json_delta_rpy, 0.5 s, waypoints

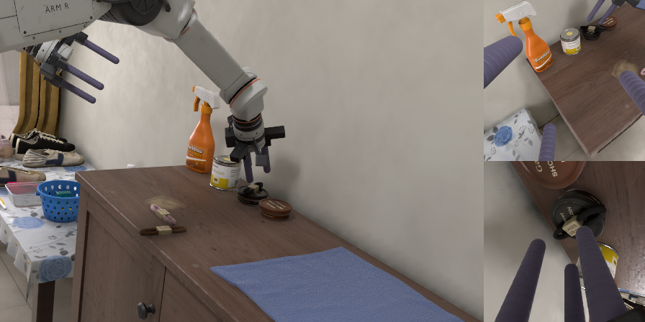R 867 34 885, 48 26 -84, -73 -41 -55, 40. L 587 324 1028, 80 -43 -41, -46 -89 3, 116. Camera 6 -1045 1304, 58 77 -28, 81 -56 15

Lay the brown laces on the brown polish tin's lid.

{"right": {"position": {"x": -53.9, "y": -59.3, "z": 58.4}, "rotation": {"roll": 0.0, "pitch": 0.1, "yaw": 0.0}, "grip": 0.48}, "left": {"position": {"x": 18.2, "y": -66.7, "z": -20.6}, "rotation": {"roll": -8.5, "pitch": 9.3, "yaw": 12.2}, "grip": 0.87}}
